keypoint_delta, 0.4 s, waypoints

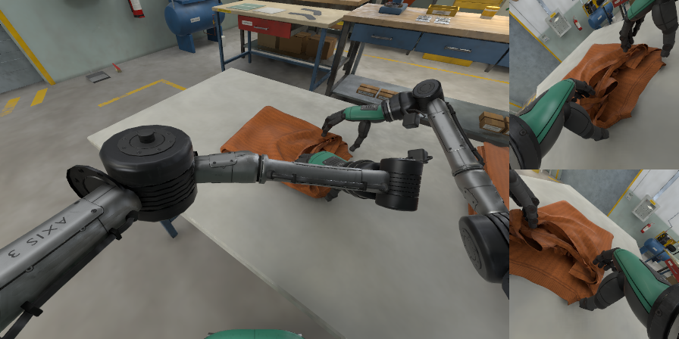R 261 386 477, -23 97 5, -83 -22 51, 80, tips 15 -1 124, 21 94 125, 4 94 125, -13 95 122, -28 95 107. L 158 386 312, -4 97 22, 49 21 -85, 80, tips 15 1 125, 21 -94 125, 4 -94 125, -13 -95 122, -27 -94 107. Base. Head 0 36. Camera 419, 0 74 67, 100 0 0

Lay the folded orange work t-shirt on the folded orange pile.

R498513501497500502504502498t500500500i500500500m500500500r500500500l500500500 L500514502t500500500i500499500m500500500r500500500l500498500 B500500500 E500500
